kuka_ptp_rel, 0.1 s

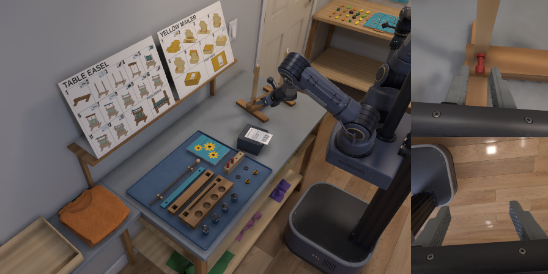R joints 56 -19 -11 119 -13 61 -63, 127 -469 282, 0 0 -100, 0 -100 0, 76. L joints 3 56 19 111 -146 39 122, 566 62 102, 71 -16 -68, -22 -98 0, 27. Torso joints 553. Base. Camera -71 1332 1159, 45 -57 -69, -78 -62 0

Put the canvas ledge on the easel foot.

L: PTP_REL {A1 -1.67, A2 -2.70, A3 -1.90, A4 0.87, A5 4.08, A6 -2.85, A7 -3.83}
L: GRIP(66.5)
